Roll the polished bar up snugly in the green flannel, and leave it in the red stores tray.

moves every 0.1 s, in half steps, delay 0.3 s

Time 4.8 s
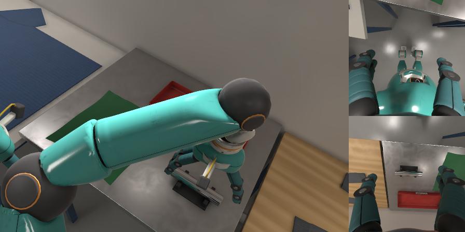C550 R534626309500600499410500543126t500425646i512574647m488574647e467595287 L436635312500600500591499458126t500575645i512426647m488426647e367593335

hold
B504500501
B515500502
B530500503
B544499505
B554499506
B559499507
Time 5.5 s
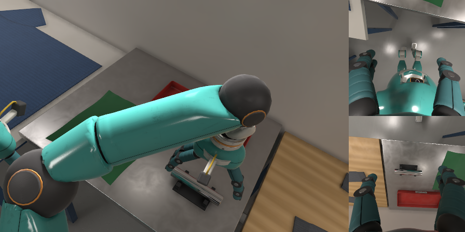C550 R535625312500600500410500543126t500425646i512574647m488574647e468595289 L437635314501600500591499459126t500575645i512426647m488426647e367593337

B559500507
B554500507
B546500506
B534500504
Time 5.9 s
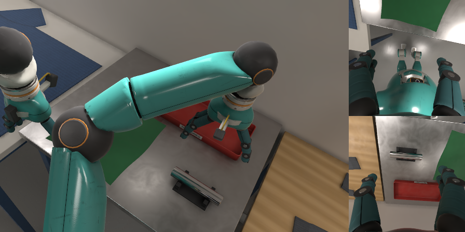C550 R544626336500600499409500541126t500425646i512574647m488574647e477595310 L446635337500600500592499460126t500575645i512426647m488426647e375593356

B520500502
hold
hold
hold
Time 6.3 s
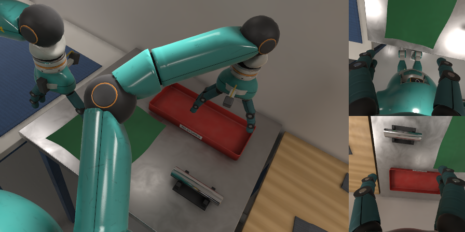C550 R550626356500600499408500540126t500425646i512574647m488574647e484595330 L452635355500600499592499462126t500575645i512426647m488426647e381593374

hold
hold
hold
hold
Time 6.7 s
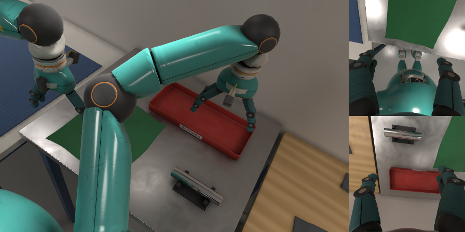C550 R550626355500600499408500540126t500425646i512574647m488574647e484595331 L452635354501600500592499462126t500575645i512426647m488426647e382593375

hold
hold
R503500498
R506500494499502498500
R508502490498504497500
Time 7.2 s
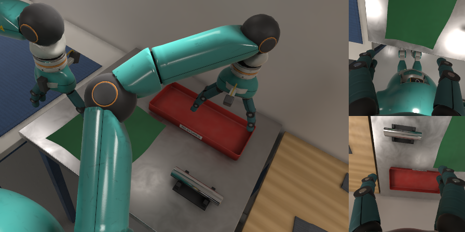C550 R550626355500600499408500540126t500425646i512574647m488574647e484595331 L452635354500600500592499462126t500575645i512426647m488426647e382593375

R511504488495504496500
R515502486495504496500e507514510
R517502482495506496500e507516510
R519502478494508494500e507516510
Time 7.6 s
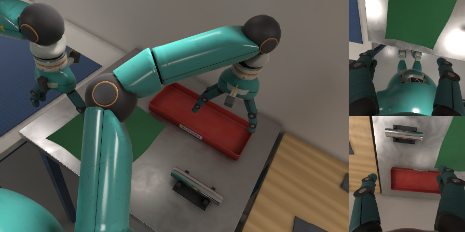C550 R551626354501600499409502541126t500425646i512574647m488574647e484595331 L452635354500600500592499462126t500575645i512426647m488426647e382593375

R521502474493508493500e507518510
R522502471492510491500e508520512
R522500469489510490500e508522512
R521498467489510490500e512524514
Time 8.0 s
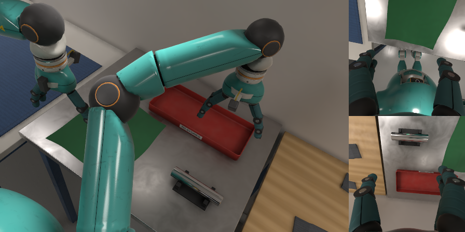C550 R555626350504600494411507545126t500425646i512574647m488574647e486598333 L452635354500600500592499462126t500575645i512426647m488426647e382593375

R522498464489512490500e512526514
R523496461488512489500e512528514
R520494458487512487500e509530513
R518492457486514485500e510536515
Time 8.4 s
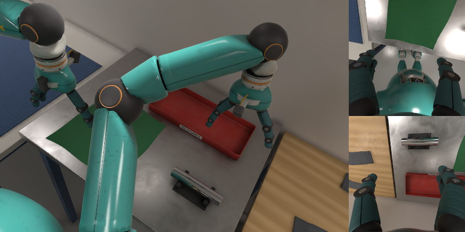C550 R559626343510599487415516550126t500425646i512574647m488574647e488602336 L452635354500600500592499462126t500575645i512426647m488426647e382593375

R515488457485514484500e513538516
R512486456485514484500e514538515
R508484457484514482500e512540514
R503482457482514483500e512546514
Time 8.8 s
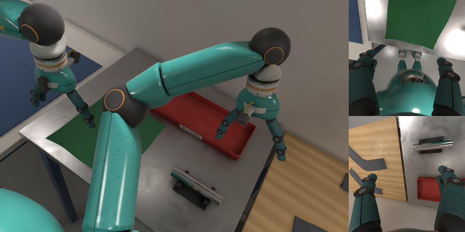C550 R564625334518596476422528556126t500425646i512574647m488574647e490609339 L452635354500600500592499462126t500575645i512426647m488426647e382593375

R497480459481514482500e512550514
R493478459480514480500e513554513
R487476465480512480500e512554511
R482476469481512479500e513552508
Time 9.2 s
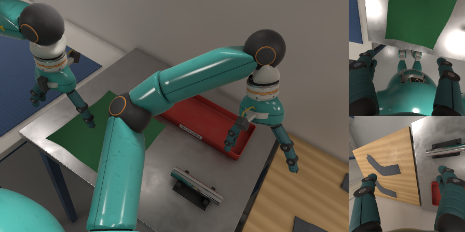C550 R566621324526589463433545559126t500425646i512574647m488574647e493617342 L452635354501600500592499462126t500575645i512426647m488426647e382593375

R475474473480512477500e514556507
R471474478481514474500e518560505
R471472485483516470500e518560502
R477470491488518463500e526556500
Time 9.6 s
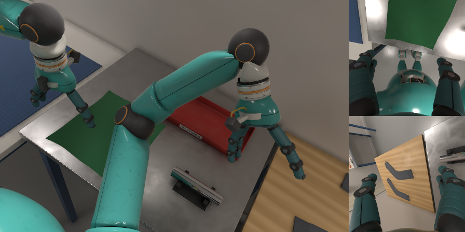C550 R563615316535578448447562557126t500425646i512574647m488574647e495628344 L452635354501600500592499462126t500575645i512426647m488426647e382592375

R486464500492520451500e534552497
R495458510498522439500e543546493
R500454519503522431500e553540489
R501454528504520426500e559540485
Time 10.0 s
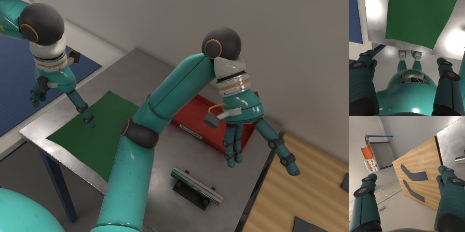C550 R557609312545561435470579553126t500425646i512574647m488574647e500641345 L452635354501600500592499462126t500575645i512426647m488426647e382593375

R500456536503516421500e562542481
R497460540500512419500e567542475
R499464539494512413500e578546466
R503466534488514408500e591548453
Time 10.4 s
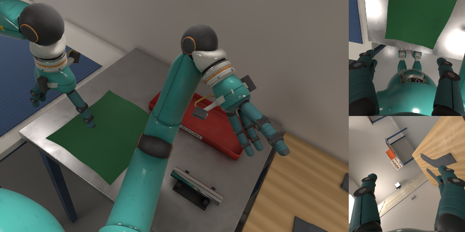C550 R557599316558535427520581554126t500425646i512574647m488574647e510650343 L452635354501600500592499462126t500575645i512426647m488426647e382593375

R507474529483512408500e598546438
R508480531475508411500e600540427
R504502502500498500500
hold
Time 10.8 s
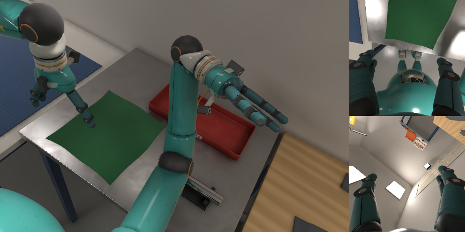C550 R556589324560491420570554547126t500425646i512574647m488574647e527660335 L452635354501600500592499462126t500575645i512426647m488426647e382593375

R504500502500500500500
R506502501
hold
Rt500502500i500498500m500498500
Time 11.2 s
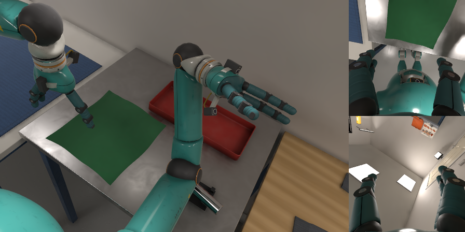C550 R556587325557481420577545545126t500425646i512574647m488574647e530661333 L452635354501600500592499462126t500575645i512426647m488426647e382593375

R502498499501500502500t500511500i500489500m500489500
R499490496504500499500t500512500i500488500m500488500e488492508
R495480492507498500500t500511500i500489500m500489500e475486516
R488474486509498499500t500508499i500490499m500490499e468480521
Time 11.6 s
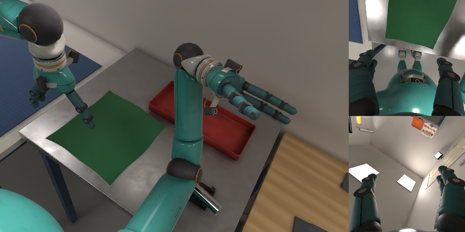C550 R556587325557481420577545545126t500425646i512573647m488573647e531661333 L452635354501600500592499462126t500575645i512426647m488426647e382593375

R485468481512498497500t500506500i500489500m500489500e464476521
R485460477514496496500t500505500i500489500m500489500e462466522
R475456466516502492500t500506500i500488500m500488500e467462519
R461452451518512488500t500507500i500489500m500489500
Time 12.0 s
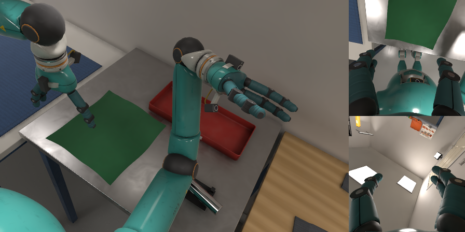C550 R555584324558485420577542548103t500439646i512559647m488559647e526658336 L452635354500600500592499462126t500575645i512426647m488426647e382593375

R452456441516520485500t500508500i500489500m500489500
R446464435515526483500t500509500i500488500m500488500
R444476441514530481500t500509500i500490500m500490500
R446486450512532482500t500509500i500495500m500495500
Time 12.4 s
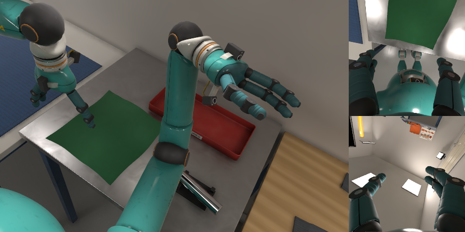C550 R549575316555491417581531550082t500446646i512545647m488545647e520650340 L452635354500600500592499462126t500575645i512426647m488426647e382593375

R447496458510532482500t500509500i500496500m500496500
R445502464508534483500t500510500
R445508471506534484500t500505499i500493499m500493499
R444514477508534483500t500502500i500499500m500499500
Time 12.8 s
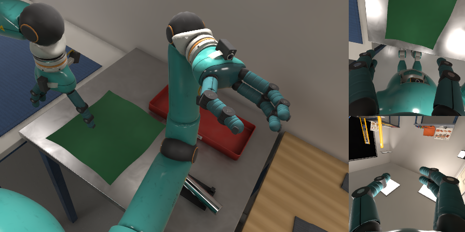C550 R537569304536494407593515535061t500457646i512534647m488534647e525644338 L452635354500600500592499462126t500575645i512426647m488426647e382593375

R445516481508534483500t500503500
R445518486509534485500
R447522489509534485500t500502500
R448524493508534483500
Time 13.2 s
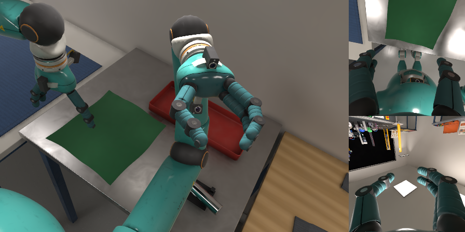C550 R524571297512497401599501512048t500464645i512530646m488530646e531643335 L452635354500600500592499462126t500575645i512426647m488426647e382593375

R453526497508532483500
R458526501509528485500
R473518503506520491500
R489508502502508496500
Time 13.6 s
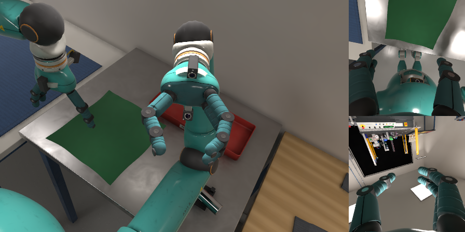C550 R512575295487503401598489487048t500467646i512531647m488531647e537643332 L452635354501600500592499462126t500575645i512426647m488426647e382593375

hold
hold
hold
R497500499502502499500
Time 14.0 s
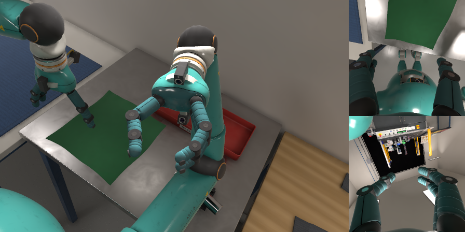C550 R506580295473508404594482472048t500467646i512531647m488531647e540643329 L452635354500600500592499462126t500575645i512426647m488426647e382593375

R490504499502508496500
R478512503505516492500
R466524506506526487500e531496475
R456534510508534480500e540490467
R450546518511542476500e546488458
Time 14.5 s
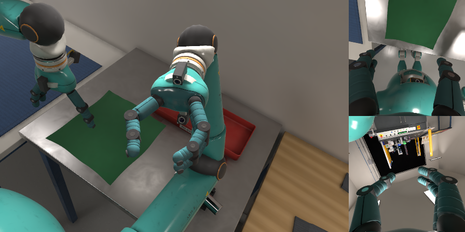C550 R505580295471510405594481470048t500467646i512531647m488531647e541643329 L452635354500600500592499462126t500575645i512426647m488426647e382593375

R448560529514548470500e549486451
R454574542516554466500e553482442
R466586554517558460500e554480433
R484596563518560455500e555478423
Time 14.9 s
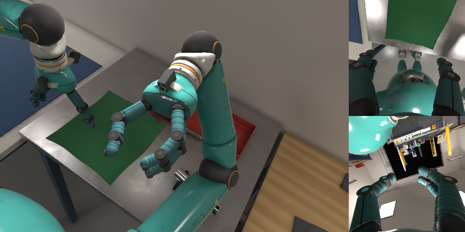C550 R495587298452520415580472448048t500467646i512532647m488532647e548641322 L452635354500600500592499462126t500575645i512426647m488426647e382593375

R504606569519562452500e551472417
R530610571519562449500e548474409
R555614567517560446500e542472403
R580610557515556442500e533470404
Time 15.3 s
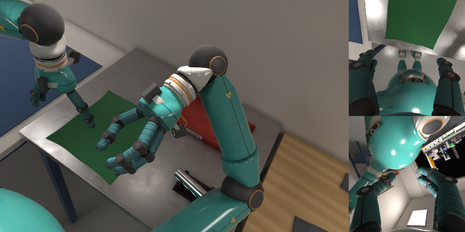C550 R488607310432546443542461418048t500467646i512532647m488532647e560637308 L452635354500600499592499462126t500575645i512426647m488426647e382593375

R598600544513550444500e524466405
R611590528509546444500e518470407
R619578513507544445500e511474411
R615564501505538449500e506476417
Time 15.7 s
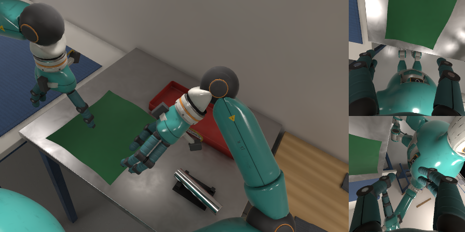C550 R499631325440577480488466407048t500467646i512532647m488532647e569631289 L452635354501600500592499462126t500575645i512426647m488426647e382593375

R608550489504532455500e500476426
R596538483501526461500e496478436
R580528479498520468500e494482451
R562518481500516474500
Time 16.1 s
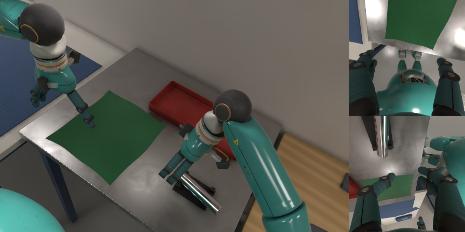C550 R525649328471596498448483416048t500467646i512532647m488532647e571626269 L452635354500600499592499462126t500575645i512426647m488426647e382593375

R542512484500510481500
R523508492498506489500
R509502496
hold
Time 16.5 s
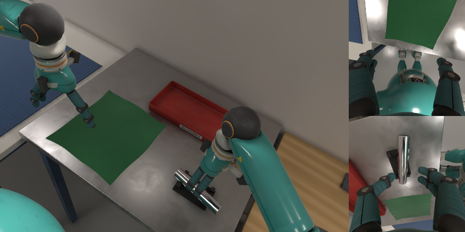C550 R543656324495600501433497426048t500467646i512532647m488532647e570622258 L452635354501600500592499462126t500575645i512426647m488426647e382593375

hold
R498500501 L498502501500498500500t500499500i500501500m500501500
R497504502499500498500 L493510507500486500500t500491500i500509500m500509500
R494510506498502497500 L487518513500472500500t500488500i500512500m500512500
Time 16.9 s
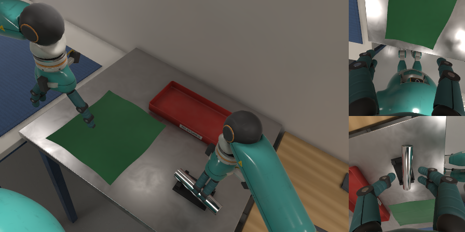C550 R547657323500600500431500428048t500467646i512532647m488532647e570621256 L452635354500600500592499462126t500575645i512426647m488426647e382593375

R493512507 L485520517500464500500t500489500i500511500m500511500
R493512504498502497500 L485522517500462500500t500492500i500511500m500511500
R493510504498502497500 L485522517500464500500t500493500i500511500m500511500
R494510506496502498500 L483522518500464500500t500494500i500511500m500511500
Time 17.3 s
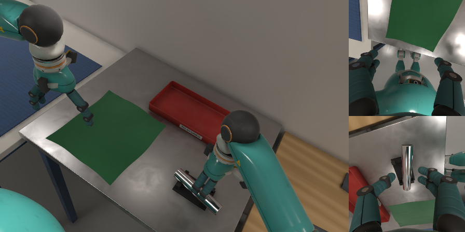C550 R546658323501600499431500428048t500467646i512532647m488532647e570622258 L451637356500600500596499471116t500567646i512434647m488434647e380593376

R494512506496502498500 L484522515500464500500t500494500i500511500m500511500e479500497
R494512506498502497500 L484522515500464500500t500494500i500511500m500511500
R494510506498502497500 L485520517500464500500t500493500i500511500m500511500
R494510506498502497500 L485522517500464500500t500492500i500511500m500511500
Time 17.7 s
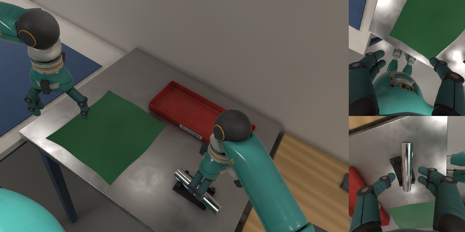C550 R545660324503600497430500429048t500467646i512532647m488532647e571623261 L447642359501600500600499499093t500558646i512447647m488447647e375595376

R494512506498502497500 L483522518501464502500t500491500i500512500m500512500
R493512504496502498500 L482522516500464500500t500491500i500505500m500505500
R493512504496502498500 L485520517500464500500t500491500i500505500m500505500
R494512506498502497500 L485522517500464500500t500491500
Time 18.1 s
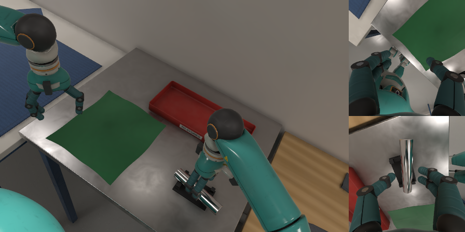C550 R544662326505600495429500430048t500467646i512532647m488532647e571624264 L444646363501600500597500526073t500550646i512460647m488460647e370596376

R496512505498502497500 L485522517500464500500t500498499i500504499m500504499
R495514503498502497500 L484522515500464500500t500489498i500511498m500511498e484518505
R497528502 L485520517500464500500t500498500i500501500m500501500
R500540500499500498500 L483522518500464500500t500489498i500506499m500506499
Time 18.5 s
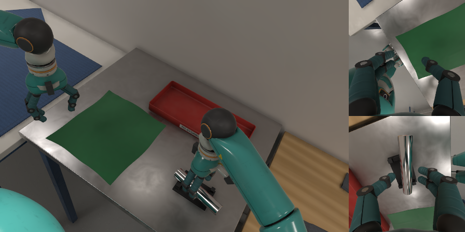C550 R543665327508599493428500431048t500467646i512532647m488532647e571626267 L440651367500600500586500551056t500540646i512467647m488467647e366598376

R503542498 L484522515501464502500t500500501i500495501m500495501
R503534498 L485520514501468502500
R502520499 L490512511500480500500t500503501
hold
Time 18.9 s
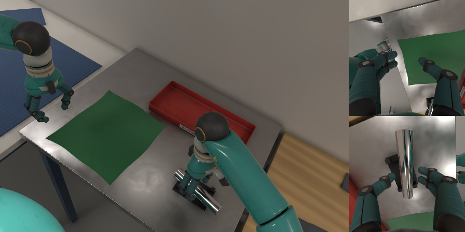C550 R542671327509599491427501432048t500467646i512532647m488532647e572628268 L437656370500600499569500572044t500533645i512472646m488472646e362601377

L500500500
hold
Rt500504500i500495500m500495500 Lt500496500i500504500m500504500
R500500500t500512500i500488500m500488500 Lt500493499i500505499m500505499
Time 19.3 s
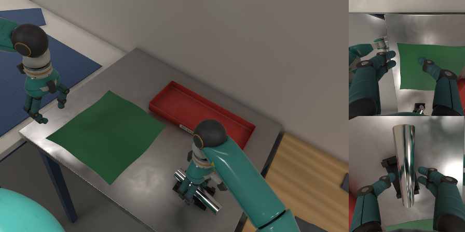C550 R542675327509599491427501432048t500467646i512532647m488532647e572629268 L434659373500600500557500582047t500533646i512468647m488468647e360602377

Rt500512500i500488500m500488500 Lt500497500i500503500m500503500
Rt500513500i500488500m500488500 Lt500493498i500506499m500506499
Rt500504499i500496499m500496499 Lt500500501i500501500m500501500
Rt500512495i500491496m500491496 Lt500501500
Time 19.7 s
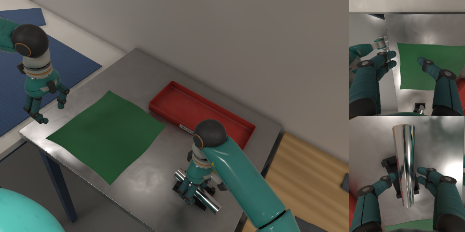C550 R542675327509599491427501432040t500470646i512528647m488528647e572629268 L435659373500600500557500582042t500530646i512471647m488471647e360602377

R498496501t500522490i500483493m500483493 L500502500
R493474504t500525488i500481492m500481492 L502512499
R482454512501498502500t500526487i500480492m500480492 L502522496500498500500
R450464530502496503500t500527487i500477491m500478491 L502526496
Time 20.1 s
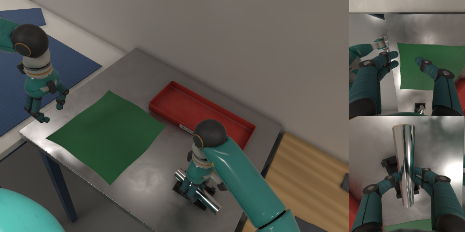C550 R542676327509599491427501432026t500478646i512520647m488520647e572629267 L435659373500600500557500582036t500527645i512474646m488474646e360602377

R422484546502494503500m500477491e488504587 L502526496500498500500
R410496556502492503500e479490595 L503526498
R409500557502490503500e470480593 L503526498502498499500
R409502555502490503500e465482590 L504526495
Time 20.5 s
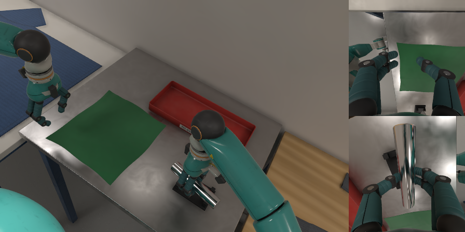C550 R537669330508599492428500431023t500480644i512520646m488520646e571629274 L435662372500600500557500582038t500529645i512473646m488473646e361603378

R409500555503492505500e460490588 L504524495500498500500
R409498555503492505500e454494587 L502514499
R409500555503492505500e447500587
R409502555503492505500e442504583
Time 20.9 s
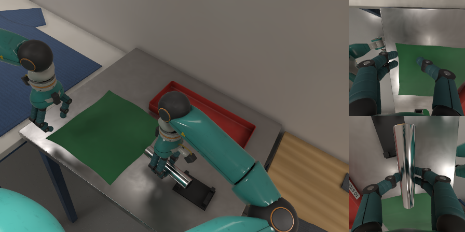C550 R518670342507600494433500426022t500480644i512519646m488519646e565626295 L436668371500600500555500583038t500529645i512473646m488473646e362605379

R410502556503492505500e438500577
R410500556505492504500
R409500555505492504500
R409502555503490505500
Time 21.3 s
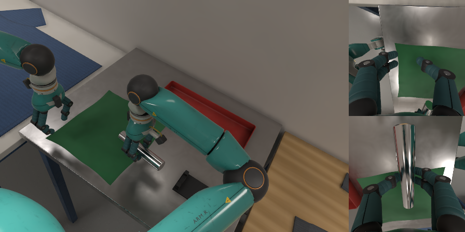C550 R498670355504600496437499422022t500480644i512519646m488519646e554626313 L436670371500600500555500583038t500529645i512473646m488473646e362606379

R414508551502490503500
R440526537504494502500
R469544518
R492546505
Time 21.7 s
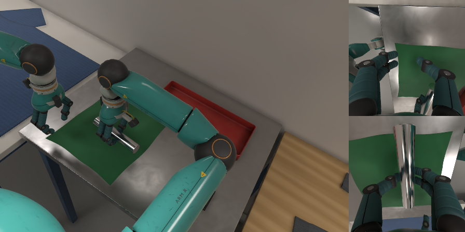C550 R479671367501600498443499418022t500480644i512519646m488519646e539627328 L436670371500600500555500583038t500529645i512473646m488473646e362606379

R498536501
R500520500
hold
hold
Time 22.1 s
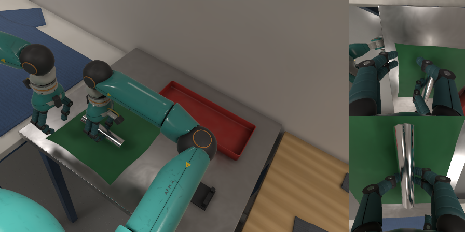C550 R470679373500600500445500417022t500480644i512519646m488519646e532631334 L436670371500600500555500583038t500529645i512473646m488473646e362606379

R500504500i500478491m500478491 L502506499e500494500
Rt500519491i500485494m500485494 L502512499
R500502500t500504499i500498499m500498499 L500514500
R500496500t500493501i500507501m500507501 L498516501
